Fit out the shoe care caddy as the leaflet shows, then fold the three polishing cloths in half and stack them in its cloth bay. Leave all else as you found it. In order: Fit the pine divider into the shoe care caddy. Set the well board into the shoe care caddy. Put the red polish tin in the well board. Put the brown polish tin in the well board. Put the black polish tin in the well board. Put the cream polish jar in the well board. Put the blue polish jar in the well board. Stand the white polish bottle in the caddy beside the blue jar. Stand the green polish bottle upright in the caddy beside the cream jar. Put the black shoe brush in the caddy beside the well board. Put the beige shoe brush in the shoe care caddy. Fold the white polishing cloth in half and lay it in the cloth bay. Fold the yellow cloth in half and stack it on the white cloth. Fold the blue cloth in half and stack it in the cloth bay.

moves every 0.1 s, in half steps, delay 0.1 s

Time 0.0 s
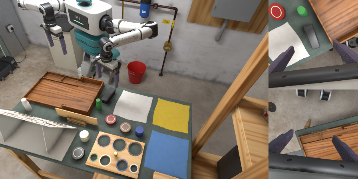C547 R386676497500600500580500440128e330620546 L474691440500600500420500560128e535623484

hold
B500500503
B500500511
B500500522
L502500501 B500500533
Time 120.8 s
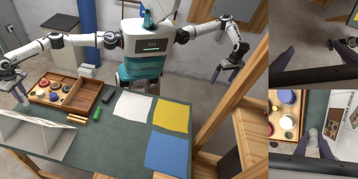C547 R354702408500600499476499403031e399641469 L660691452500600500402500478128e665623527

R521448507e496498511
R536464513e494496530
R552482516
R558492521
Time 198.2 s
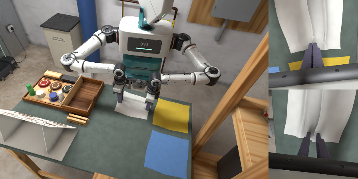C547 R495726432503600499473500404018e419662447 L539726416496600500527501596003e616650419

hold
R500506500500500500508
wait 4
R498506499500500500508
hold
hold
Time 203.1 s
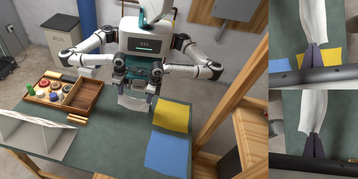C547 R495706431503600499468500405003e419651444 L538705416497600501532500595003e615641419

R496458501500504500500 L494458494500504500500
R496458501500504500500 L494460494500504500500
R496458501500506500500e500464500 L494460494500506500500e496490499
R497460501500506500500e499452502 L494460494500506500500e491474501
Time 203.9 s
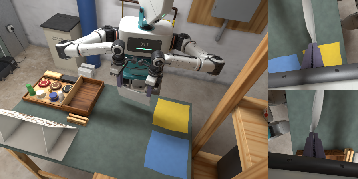C547 R493688431504600499461500408003e419639444 L536688413497600502539500592003e612632419

hold
R500498500 L500498500
hold
hold
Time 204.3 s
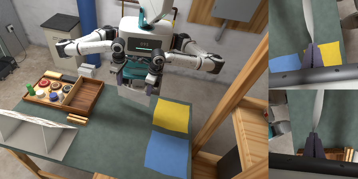C547 R493686431503600500460501408003e419637444 L535686413497600502539500592003e612630419

hold
hold
hold
hold
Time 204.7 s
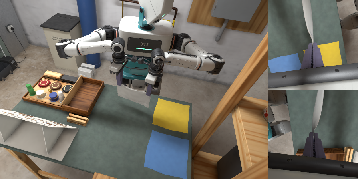C547 R493686431503600500460501408003e419637444 L535686413497600502539500592003e612630419

hold
hold
hold
hold
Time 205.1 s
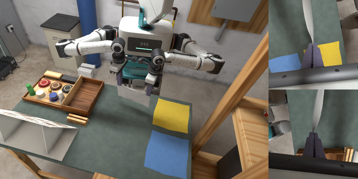C547 R493686431503600500460501408003e419638444 L535686413497600502539500592003e612630419

B500500499
B500500493
B500500481
R500500500 B500500468
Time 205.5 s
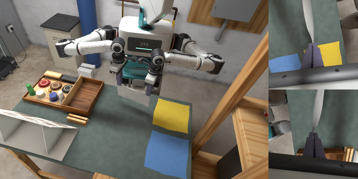C547 R492686432503600500460501409003e419638445 L535686413496600502540500592003e611630418

L498500499500502500500 B500500457
R497500501 L498500499 B500500447
L497500501 B500500439
L497500501 B500500433
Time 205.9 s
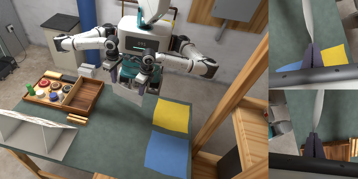C547 R483686437503600499448501414003e411637460 L522686413497600502552500585003e599631409

B500500428
B500500426
B500500426
R500500500499502502500 B500500428
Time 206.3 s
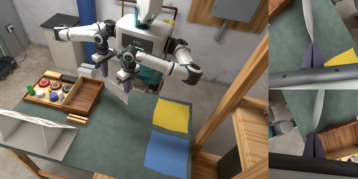C547 R468686449503600498431501428003e403638488 L501686417497600503569500572003e574631396

B500500432
R500500500500500500500 B500500439
B500500447
B500500457
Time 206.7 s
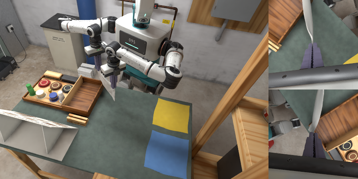C547 R456686464502600497417500444003e401637515 L482686425498600503583500556003e550631390

R503498499 B500500468
B500500480
R501500498 L503500499 B500500492
hold
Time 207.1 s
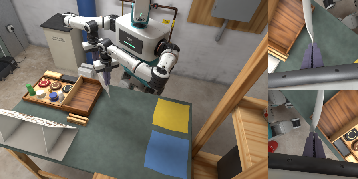C547 R452686472502600497412500453003e403637528 L473686431498600503588500547003e537631388

hold
hold
R500500500 L500500500
hold
hold
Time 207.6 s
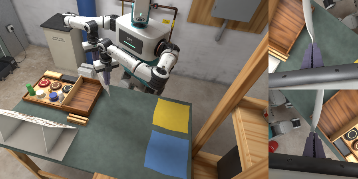C547 R452686472502600497411500453003e403637528 L474686431498600504588500547003e537631388

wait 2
R496498499499504502500 L491498497499504502500
R492498499499508504500e499484508 L480496491499508504500
R488498498498512506500e500474511 L469496487496512505500
R484496497498516506500e501478509 L461496484495514507500
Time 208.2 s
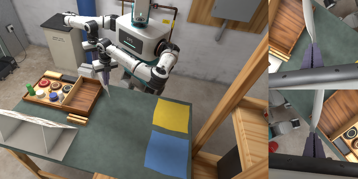C547 R451685472500600497410499456003e403636529 L472685430497600503590501544003e536631389

R483494494497516508500e501486503 L459496483497516509500
R484494492497516508500e503486499 L459494485497518509500
R485496495497518508500e503488497 L459494485497518509500
R485494495497518509500 L457494485497518509500
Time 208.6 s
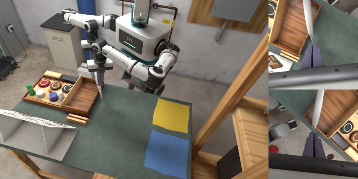C547 R448684470495600495406493467003e403632529 L463684426492600501594507533003e533631390

R486494493497516509500 L457496485497518509500
R486496493499516508500e506478494 L459496485499516508500
R484496492499518508500e508470496 L458494487499516508500
R484494490499518508500e506474494 L458494487499518510500
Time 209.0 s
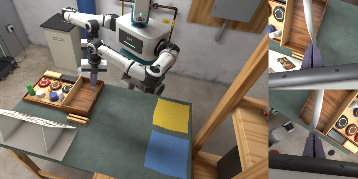C547 R444683469487599495403487480003e404628528 L453683423486599501597514520003e530631391

R486494491499518508500 L458494487499518510500
R486496491499518508500 L457496489499516508500
R488496492499516508500e508480490 L459498490499516508500
R488498492499516508500e513464492 L461498490499516510500
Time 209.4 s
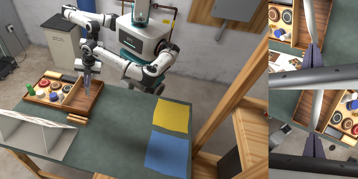C547 R441682467481598497402480494003e405624526 L444682421480598503598520507003e526632393

R486498491499516508500 L460498492499516510500
R484498492499516508500 L458498492499516508500
R476502489499516508500 L450502491501516509500
R469506487502516507500 L445504489501514509500
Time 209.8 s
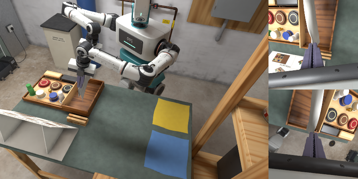C547 R439682465475597499403475505003e408619524 L436682419475597505597525496003e523634395

R469508487502514507500 L444506491499516508500
R470510489501514509500e507488492 L443508493499516508500
R474514491499514508500e508482494 L449514495502514507500
R477518492500512506500e505492493 L457520495502510507500
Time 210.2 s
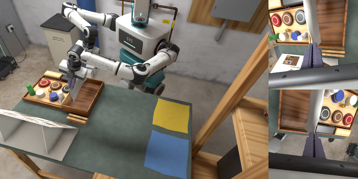C547 R431684462469595504407469517003e409618521 L422683417470595510593531483003e515636400

R482526496e499504496 L471526498500506506500
R487530500500502500500 L483530500
R490524503 L491524501
R495516502 L496516501
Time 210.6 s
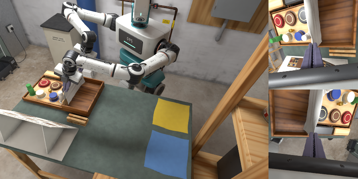C547 R427689461467594506409466522003e409619520 L416688416467594512591535478003e511639404

R499510502 L498508499
L500504500
hold
hold
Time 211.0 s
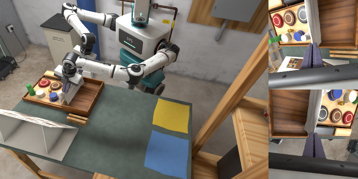C547 R426691462467594505408466522003e408620521 L415691416467594512591535478003e511640404

hold
hold
hold
hold
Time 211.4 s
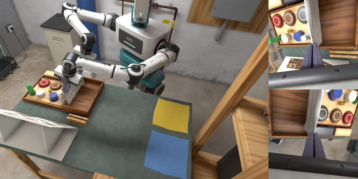C547 R426691462467594505408466522003e408620521 L415691416467594512591535478003e511640404

hold
hold
hold
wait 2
R496504501 L497504501
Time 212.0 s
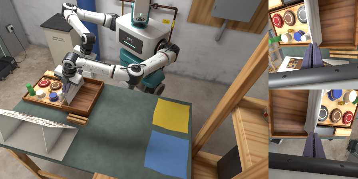C547 R426691462467594505408466522003e408620521 L415691416467594512591535478003e511640404

R493510502 L493510502
R490518503 L490518503
R492520504 L492522504
R506518500 L504518501
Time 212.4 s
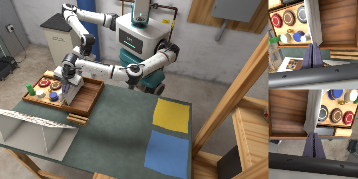C547 R425694462467594506408466522003e407621521 L414694417467594512591535478003e510641405

R518516496501500503500 L516514497
R523514495 L524512493501500503500e524506475
R523512495 L525514494e528506474
R523512495499500502500 L523514495e525506477
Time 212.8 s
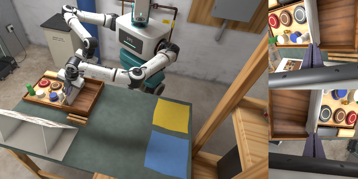C547 R428697462465594506409465522003e408622518 L417697416466593512591536478003e513643402

R523514495 L523514495
R523514495 L521514495501500503500
R523516495502500501500 L521516495
R521518495501500503500 L521516495
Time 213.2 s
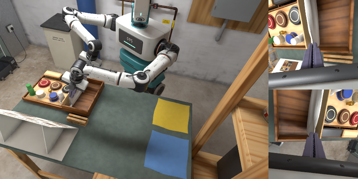C547 R434701461465593506409464522003e410623514 L422700415465593512590537478003e519645397

R518516496 L520516497
R518516496 L520516497499500502500
R521516495499500502500 L521516495
R521516495 L521518495501502503500
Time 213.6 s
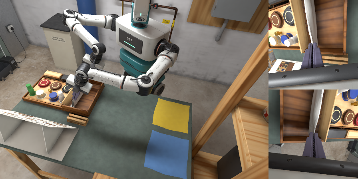C547 R438704460463593506410463522003e412625509 L427704414464592512590538478003e524648394

R520516497501500503500 L518518496
R518518496 L518518496
R518520496 L518518496
R518520496 L518520496501500503500
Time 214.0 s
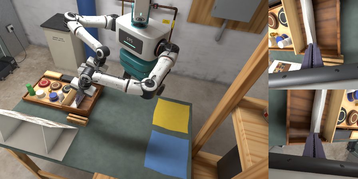C547 R442708458462592507410461522003e414627503 L431708413463592513589539478003e529651391

R517518495 L517520495
R517520495499500502500 L517520495
R518522496 L516520497
R518520496 L517520495
